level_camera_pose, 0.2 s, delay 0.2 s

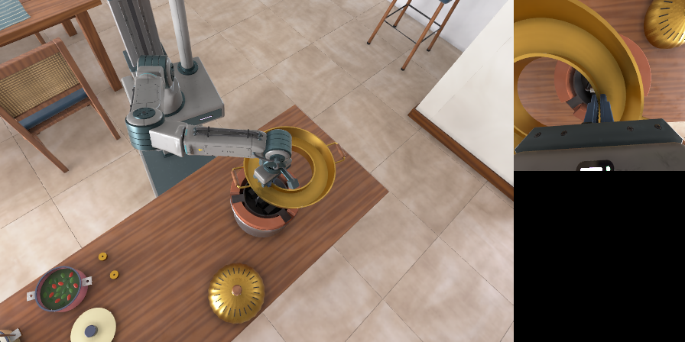R 106 896 409, 2 100 0, -76 1 -65, 4. Base. Camera 1143, 6 89 45, 100 -7 0
R527724352502600500424501435004 B500500500

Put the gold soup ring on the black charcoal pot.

R518729334502600500446501416000
